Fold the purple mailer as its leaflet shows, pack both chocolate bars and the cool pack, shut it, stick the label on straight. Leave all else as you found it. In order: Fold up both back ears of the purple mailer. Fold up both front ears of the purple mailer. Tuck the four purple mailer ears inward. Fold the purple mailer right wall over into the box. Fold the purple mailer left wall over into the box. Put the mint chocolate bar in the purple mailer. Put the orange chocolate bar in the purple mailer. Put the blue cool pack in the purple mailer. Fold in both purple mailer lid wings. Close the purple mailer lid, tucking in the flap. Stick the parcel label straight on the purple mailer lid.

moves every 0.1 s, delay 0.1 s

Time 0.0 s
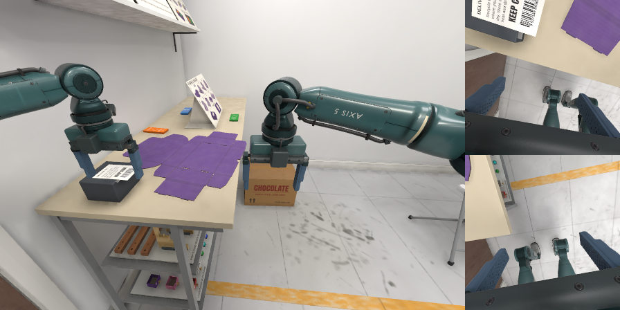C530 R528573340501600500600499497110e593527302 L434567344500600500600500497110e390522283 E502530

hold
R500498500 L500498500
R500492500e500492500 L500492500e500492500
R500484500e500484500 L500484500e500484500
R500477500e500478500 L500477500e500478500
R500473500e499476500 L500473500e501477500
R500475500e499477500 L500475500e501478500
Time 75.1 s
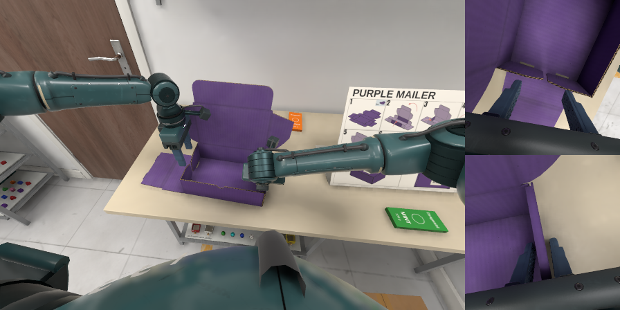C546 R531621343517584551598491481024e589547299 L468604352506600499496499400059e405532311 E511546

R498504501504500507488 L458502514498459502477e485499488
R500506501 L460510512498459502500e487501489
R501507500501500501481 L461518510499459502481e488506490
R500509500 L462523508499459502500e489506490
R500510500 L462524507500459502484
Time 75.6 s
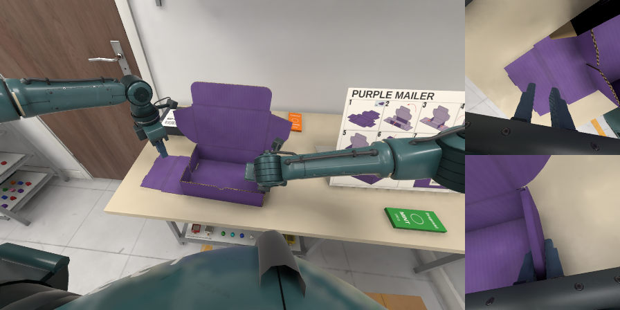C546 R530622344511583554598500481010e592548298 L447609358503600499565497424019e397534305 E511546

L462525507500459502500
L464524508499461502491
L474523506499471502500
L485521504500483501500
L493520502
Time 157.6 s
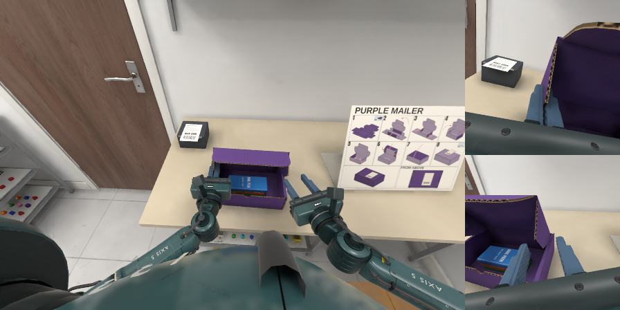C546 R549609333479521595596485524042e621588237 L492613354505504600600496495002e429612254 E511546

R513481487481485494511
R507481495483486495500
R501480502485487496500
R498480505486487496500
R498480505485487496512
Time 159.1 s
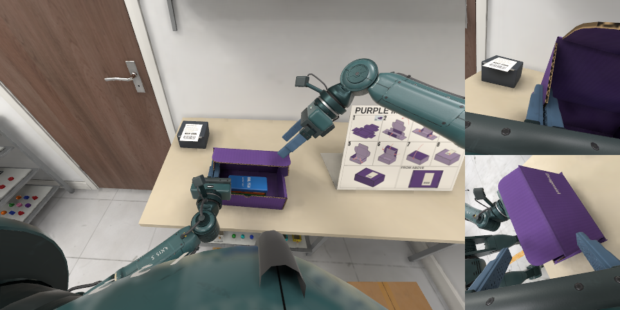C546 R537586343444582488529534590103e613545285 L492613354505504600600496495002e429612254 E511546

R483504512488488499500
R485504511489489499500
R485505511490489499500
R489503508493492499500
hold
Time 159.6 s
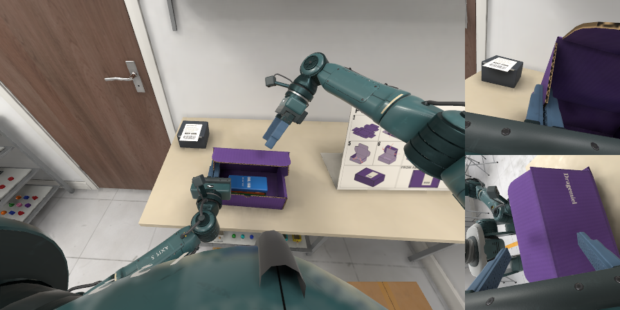C546 R528588349450576458510553584103e585545301 L492612354505504600600496495002e429612254 E511546

hold
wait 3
R500501501
hold
hold
hold
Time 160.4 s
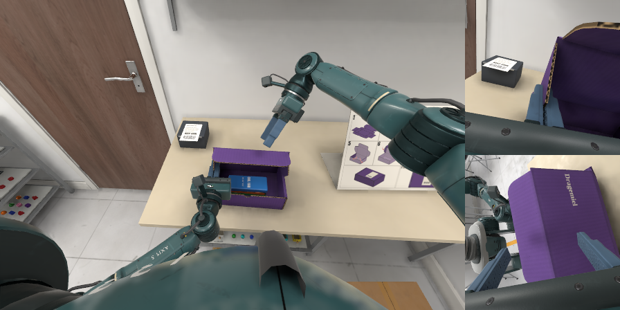C546 R528588349451576457509554584103e579544302 L492612354505504600600496495002e429612254 E511546

R501509496499499500492
R501518492498499500483
R501523490498498500500
R501520491500498500487
R501516494507499500500
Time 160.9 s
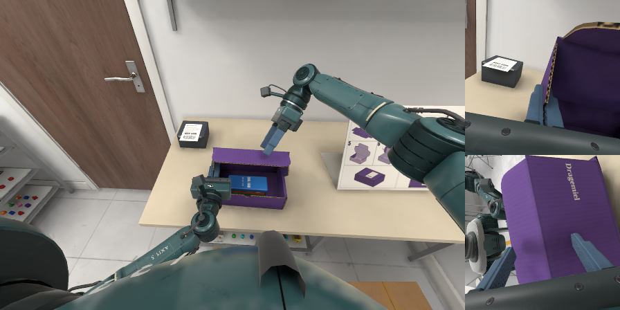C546 R528595346452575454507555583082e580548302 L492612354505504600600496495002e429612254 E511546

R500511498515500499491
R500510499519500498500e533496489
R500508499519500498492e530495489
R500508501517500498500
R500507501515500499493
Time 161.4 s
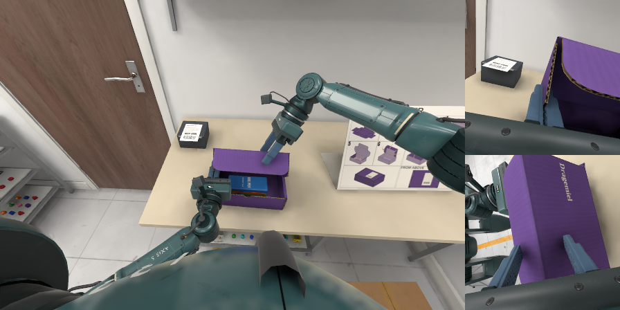C546 R528600345454586477508530595063e594548297 L492613354506503600600496495002e429612254 E511546

R501507503515500498500
R501508502514500498500
R501506502509500499500
hold
hold
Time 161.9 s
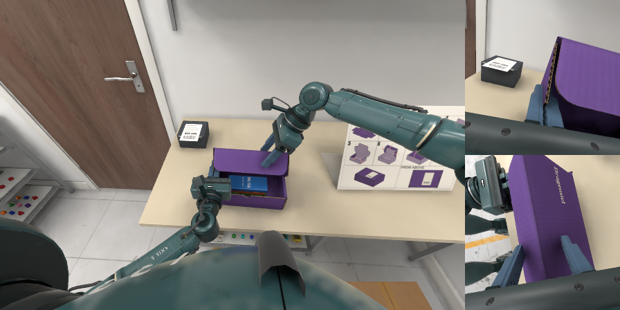C546 R528602346455589495508509599057e602548293 L492613354505503600600496495002e429612254 E511546

L500501501500499501520
hold
L501500500499500500500
L501500500
L500500499500501501500
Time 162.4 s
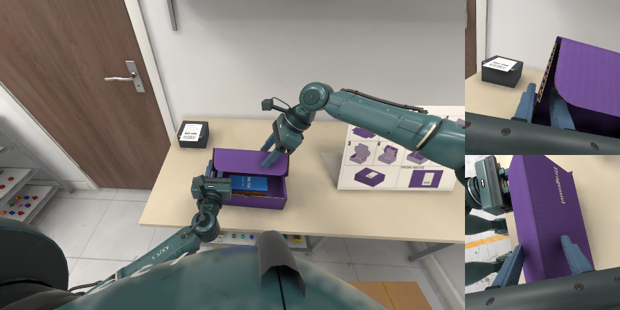C546 R528602346455589495508509599057e602549293 L492613354505504600600496495022e429612254 E511546

L499500490501506505500
L499500480501512509500
L497499475501516511500
L493498478501516513503
L477497490503514519500
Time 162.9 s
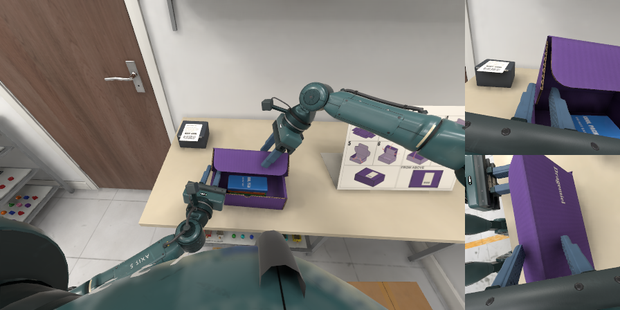C546 R528602346455589495508509599057e602549293 L491612346522504597597509478022e418609251 E511546

R501503501502500499497 L460496504506512525504e442459513
R501508498508500499500 L449495516508511529500e442450519
R501513494514501498497 L447494524509511530500e450446520
R501515491517501498500 L452494533510511530500e463451521
R501515492517500498497 L457495540511511529500
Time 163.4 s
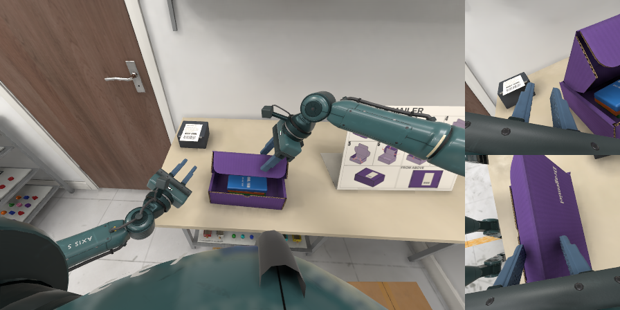C546 R528605345456590508508496600053e606549290 L469610351540508591575555462026e391588258 E511546

R501516493517500498500 L459495546512511528500e485470521
R501518492517500497500 L460496545513511527503e489470526
R501518492516500498500 L461496543513511525500e491466530
R501518493515500498500 L463496540513511524504e496470530
R501518494515501498500 L464496539513511524500e501476529
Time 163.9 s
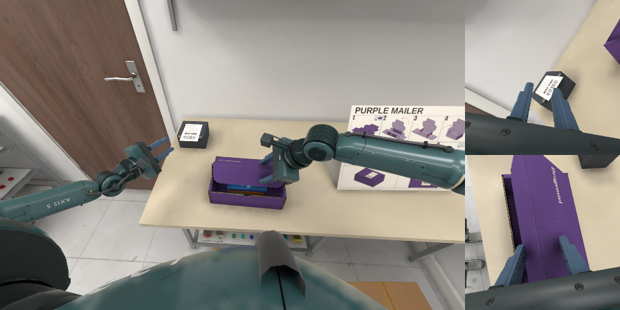C546 R528611340458585532507468595051e613552284 L451608371553510585536587468029e382569270 E511546

R502519495516501498500 L463497540513511524500
R502519495515500498500 L470497532510509520500
R502518496514500498500 L486499517
R502514498511501498500 L498500504501501503500
hold
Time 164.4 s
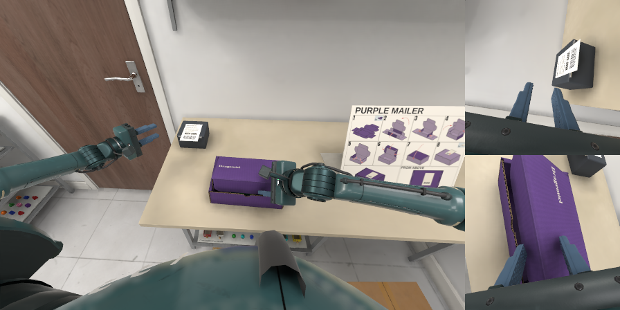C546 R527620337460573555506442581052e616562277 L436607388562514577499598483030e384561282 E511546

hold
R501501501500500500500
hold
hold
hold
R499500500493501498500
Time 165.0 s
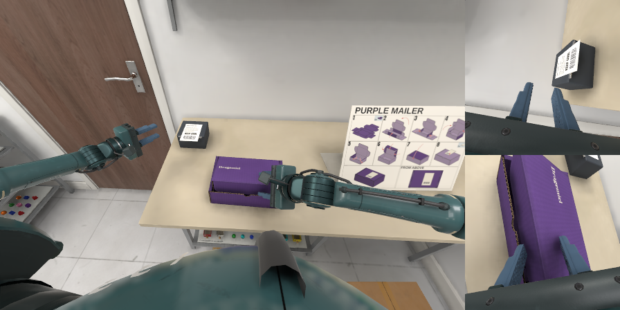C546 R527621337460571558506440579051e616565275 L436607388561514578499598483030e384561282 E511546

R498499500485502497497
R496498500482503497500 L500501500
R494498499482502497500
R494499497482502497500
R494499496484501498512e487487515
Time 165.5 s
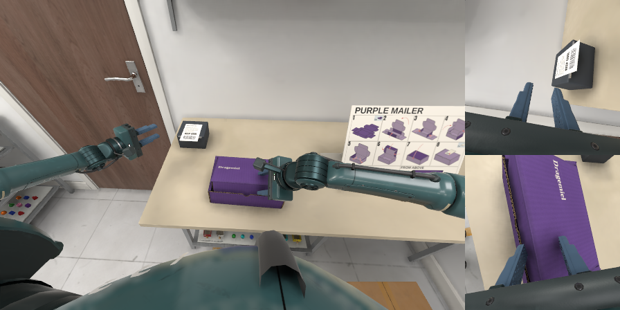C546 R526620336466584542507458591050e612558283 L436607388561514578499598483030e384561282 E511546

R495502493488501499500
R497504492491500500521
R499506492493500501500 L500500500
R500509493493500501505
R499514493490500501500
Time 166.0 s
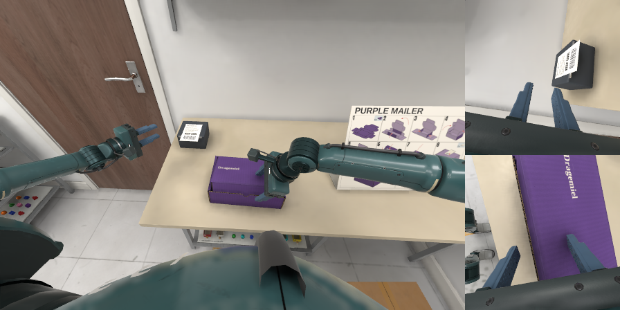C546 R525621334468591524508477597073e608555287 L436607388561514578499598483030e384561283 E511546

R499516494489500501500
R500515496492500500500
R500513498495500500500
R500509499
hold
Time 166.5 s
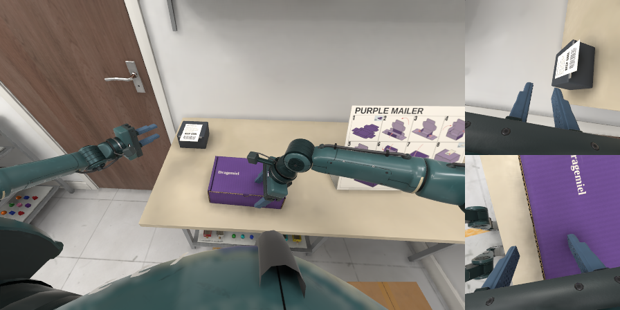C546 R525628331467594512508491599075e606558288 L436607388561514578499598483030e384561282 E511546

hold
R501491500 L512514500503500500500
R502480501499500500486 L525528499506500500497
R508476510499500501500 L532535498507500499500
R516481517498500501471 L530533499506500499500
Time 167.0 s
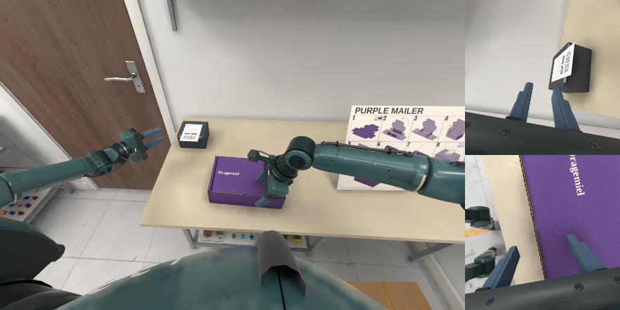C546 R525625331467594511508491599074e607557288 L439611388562512578499599485030e387567283 E511546

R525488526497500501500e505490499 L527527503505500500500
R529492531497499501468 L524520508504500500496
R531494533497500502500 L519511513
R531495532497500502466 L516505516
R532495532497500502500 L513502518
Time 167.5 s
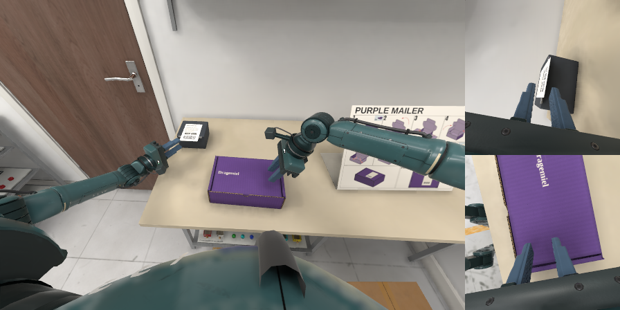C546 R537617344465593507508496600025e608553287 L454625390562504579500600495023e399580288 E511546

R529495530497500501500 L513503517
R518497519 L508502511
R507499507500500500500
hold
L500500499500500500477
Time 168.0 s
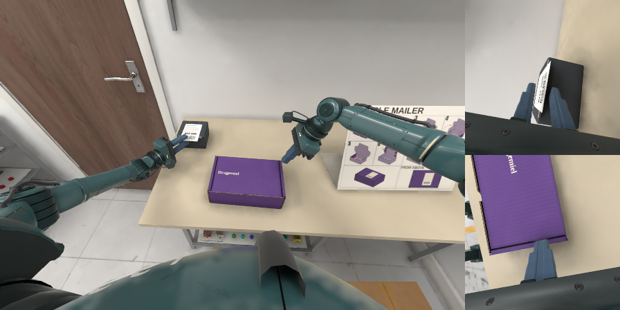C546 R549616356463593503508500600000e605553289 L459625397562504579500600495023e405582294 E511546

hold
hold
L500500500
hold
hold
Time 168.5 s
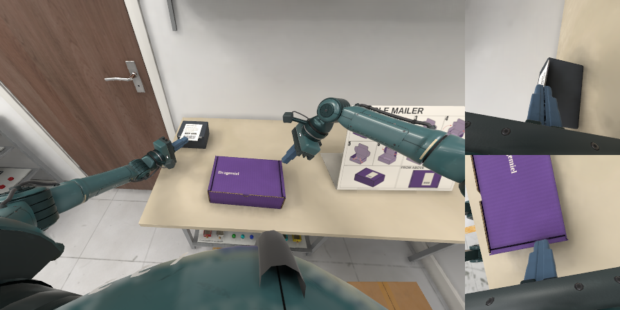C546 R549616356463593503508500600000e605553289 L459625397562504579500600495000e405582294 E511546

hold
hold
hold
Le499494504
Le498491507
Le498490507
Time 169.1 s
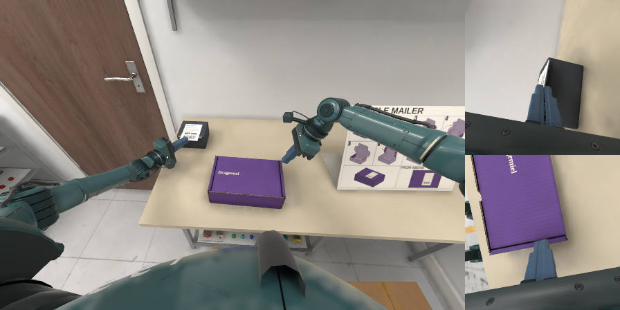C546 R549616356463593503508500600000e605553289 L459625397562504579500600495000e405581294 E511546

L499500500e498491506
L497493496e492489501
L494487492
L491484488
L491483487
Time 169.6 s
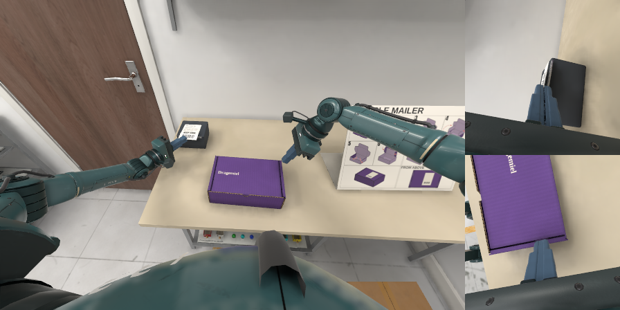C546 R549616356463593503508500600000e605553289 L458623395562504579500600495000e401576295 E511546

L488480485
L486477481
L489476478
L497478476
L514483475499500500500
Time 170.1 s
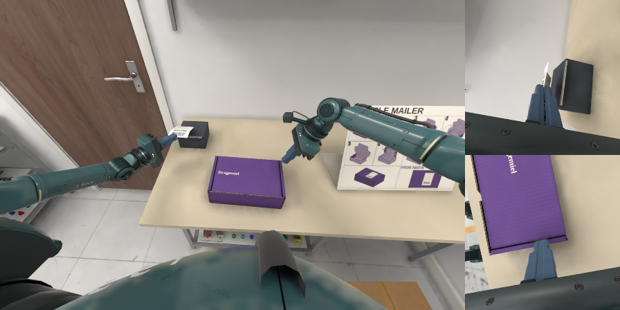C546 R549616356463593503508500600000e605553289 L452612386562504579500600495000e390568287 E511546

L531488474498501500500
L544491473497501500500
L549493472497501500500
L552494471497501500500
L552493472498501500500
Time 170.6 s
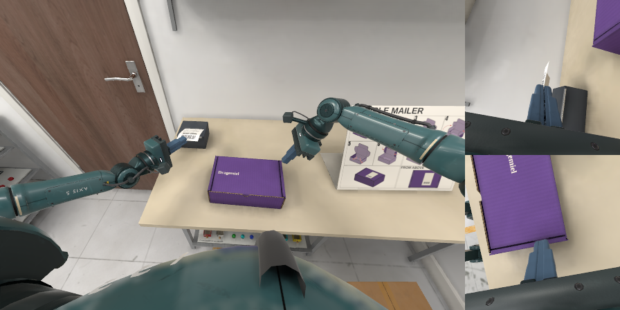C546 R549616356463593503508500600000e605553289 L467606373562508578500600491000e386569280 E511546

L551494472497500501500e512510511
L552497471497500501500e514508517
L551501471497501501500e519512519
L551504472497501501500e524518517
L550507473497500501500e529522516
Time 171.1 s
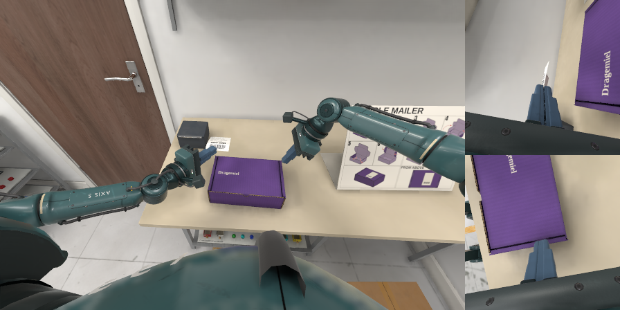C546 R549616356463593503508500600000e605553289 L494603357563512577499599485000e393576285 E511546

L552510472497500500500e534526514
L551511471497501500500
L548510473497501500500
L532507482
L513503493
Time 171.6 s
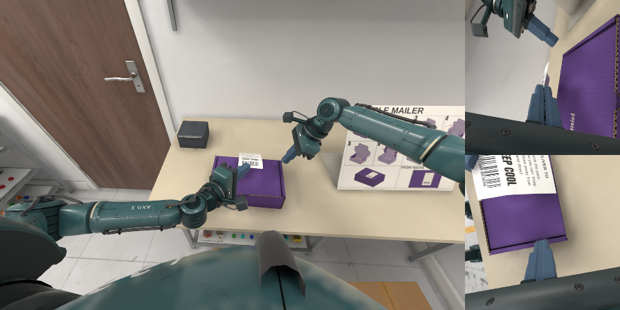C546 R549616356463593503508500600000e605553289 L520607343564516575498598480000e411589291 E511546

hold
hold
hold
L500508500
L501516499
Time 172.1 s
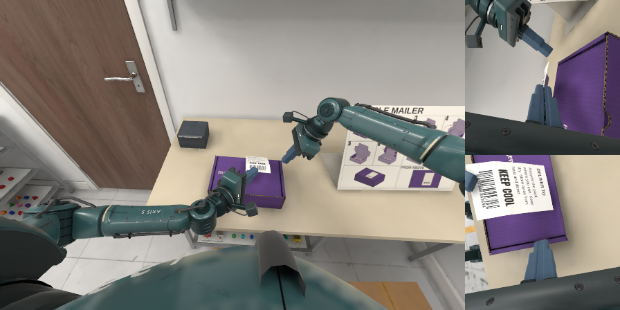C546 R549616356463593503508500600000e605553289 L524608341564517575498598480000e414591291 E511546

L501519498
R498500500 L500517497
R487502502 L499515496
R475504504e485500509 L500514495
R469505504e481499512 L500513495
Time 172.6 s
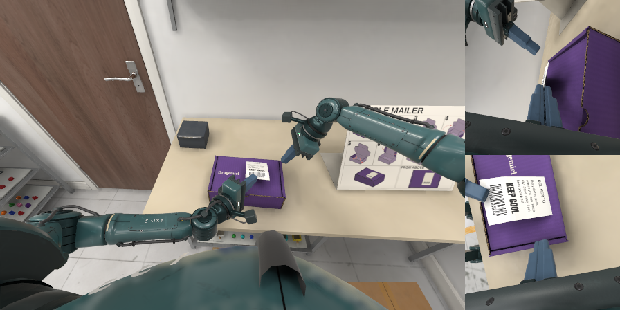C546 R548616356463593503508500600000e604554290 L524616340564517575498598480000e415594288 E511546

R468504504500501500500 L500512495
R469504504 L499508497
R470505504
R476507503
R484509502
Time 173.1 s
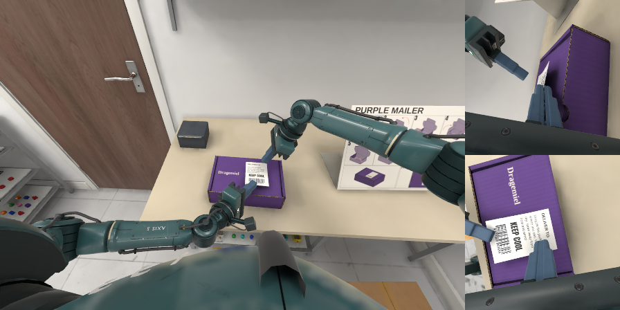C546 R531618358463593503509500600000e593554296 L524621338564517575499598480000e415596286 E511546

R493511501
R498513500
R500514500
R500514500
R500508500
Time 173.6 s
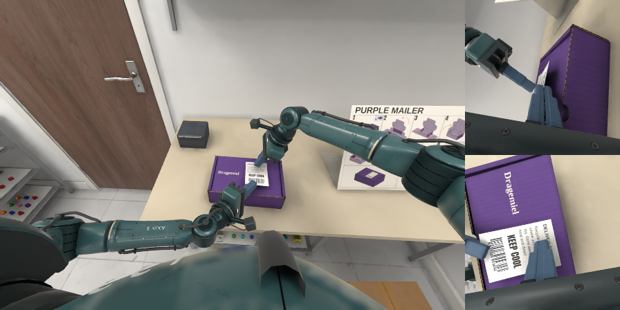C546 R526624359463593503509500600000e589558297 L524621338563517575499598480000e415596286 E511546

hold
R500503500
hold
L500500500500500500513
hold
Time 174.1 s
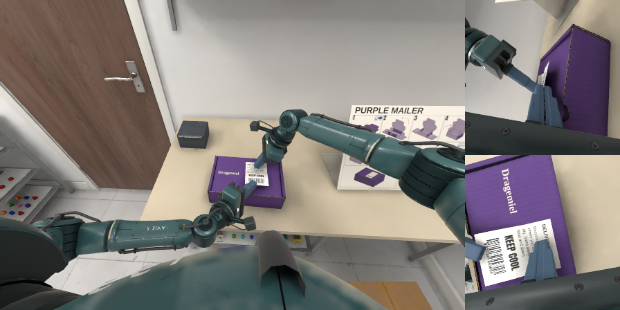C546 R526626359463593504509500600000e589559297 L524621338563517575499598480000e415596286 E511546

hold
hold
hold
hold
L494498493e494496500
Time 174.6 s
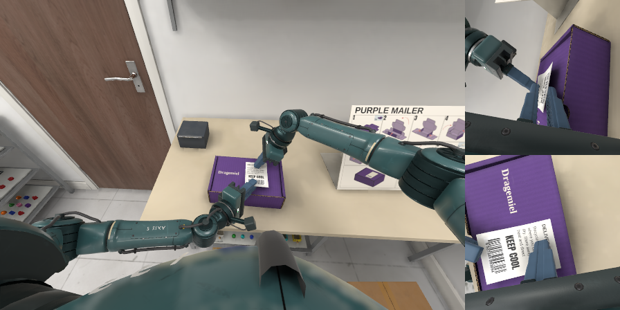C546 R526626359463593504509500600000e589559297 L524621338563517575499598480013e415596286 E511546

L488495486
L483493482
R501502500500500500511 L479492486500499501510
R501495497 L470490493
R500488492500500500519 L461488500500500500517
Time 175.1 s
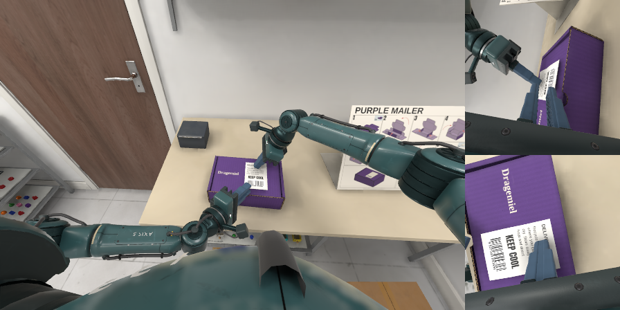C546 R526626359462593503509500600000e589559297 L518619333563517575498598480013e409593283 E511546

R498487484 L455486504
R497493476500500500509e518492494 L454485504500500500509
R498499473 L455485504500500500500
R498501475 L455485505500500499509
R499507483 L454486505
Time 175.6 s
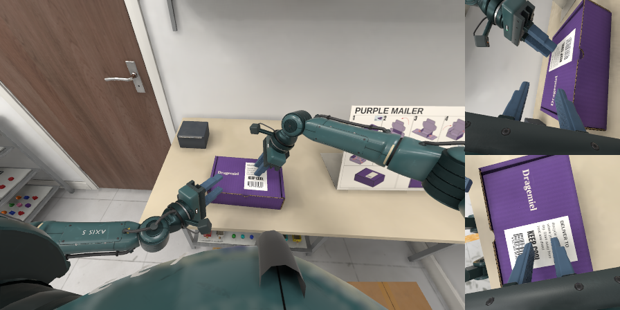C546 R525622350463593504509499600027e596556294 L495612333563517576498598479041e390578277 E511546

R499510492 L457486504
R500513497 L473491503
R500513499
R500509500
R500507500
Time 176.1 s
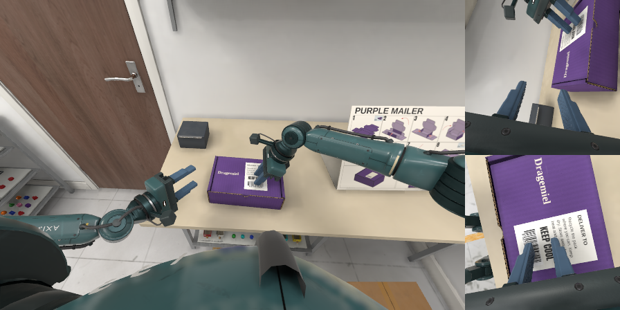C546 R525626345462593504509500600027e599558292 L478606335563517576499598479050e380562271 E511546

R500507500499500499500
hold
hold
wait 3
L500501502
hold
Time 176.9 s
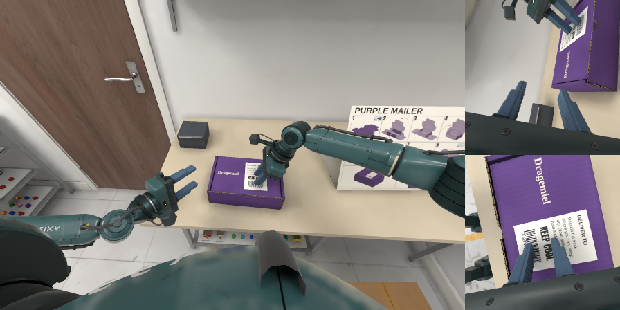C546 R525626345463593504509499600027e598558293 L478606335563517576499598479050e380563272 E511546

hold
hold
R500495500
R501483500499500500503
R507474499
R517474495500500500505
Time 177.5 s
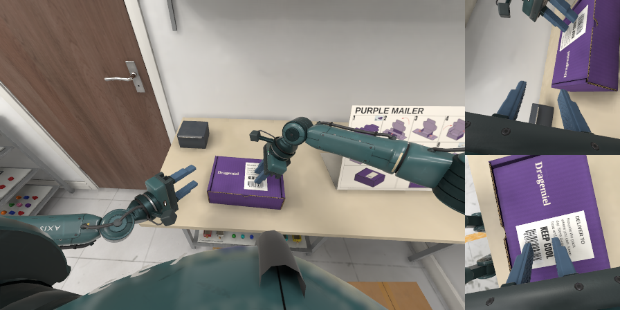C546 R525623345463593503509500600030e599557292 L478607335563517576499598479050e380563271 E511546

R529479492e525487487
R538483490500500500505e530487482 L500500500
R543486489e532488478
R544486488500500500505 Le500498503
R544486488
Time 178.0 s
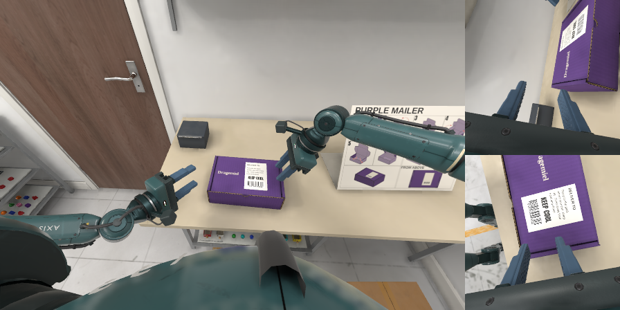C546 R543612340463593504509500600044e612550285 L478606335563517576499598479050e380562271 E511546

R544486489500500500505
R544486488
R544486488500499500505
R544486488
R544486488499500500505
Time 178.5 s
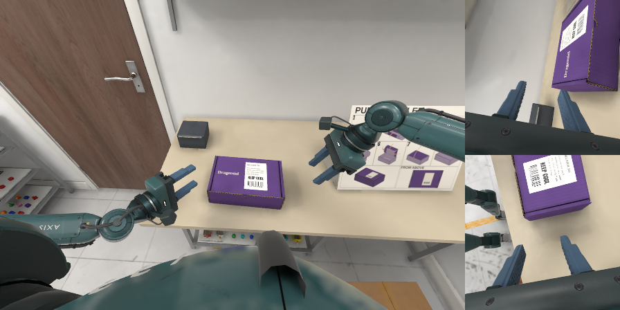C546 R566604334463593504509499600055e626546270 L478606335563517576499598479050e380562272 E511546

R543486489e515489475
R541487490
R527492493
hold
hold
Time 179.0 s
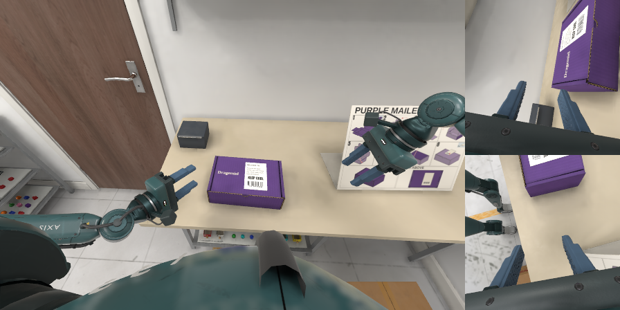C546 R584599329462593503509500600060e633543258 L478606335563517576499598479050e380562272 E511546

hold
hold
hold
R500500499
hold
hold
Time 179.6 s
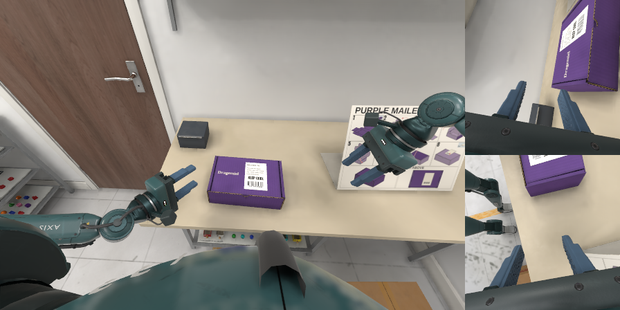C546 R584599329463593503509500600060e633543258 L478606335563517576499598479050e380562272 E511546

hold
hold
hold
hold
hold
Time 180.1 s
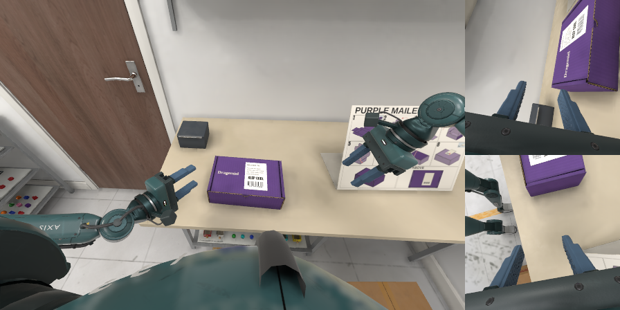C546 R584599329463593503509500600060e633543258 L478606335563517576499598479050e380562272 E511546

hold
hold
hold
hold
hold
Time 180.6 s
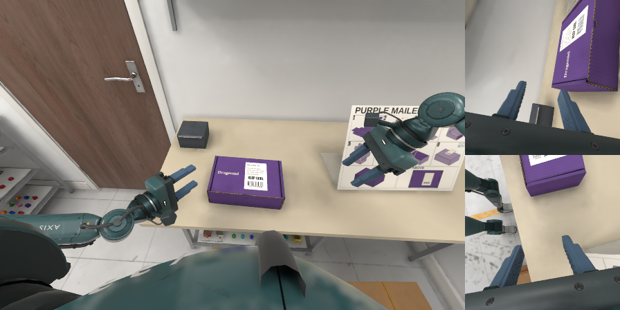C546 R584599329463593503509500600060e633543258 L478606335563517576499598479050e380562272 E511546

done
